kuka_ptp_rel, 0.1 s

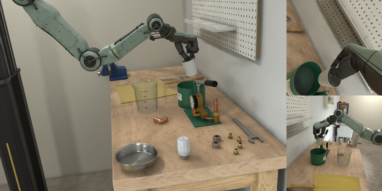R joints 9 32 89 13 -72 -37, 802 -55 233, 29 -19 -94, 88 42 19, 0, tips 18 45 148, 23 61 149, 8 54 76, -14 51 67. Torso joints 778. Camera 439 -1444 564, 7 94 -33, 99 -11 -9

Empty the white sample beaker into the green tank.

PTP_REL {A1 0.34, A2 1.62, A3 -3.70, A4 1.35, A5 1.49, A6 -3.16}
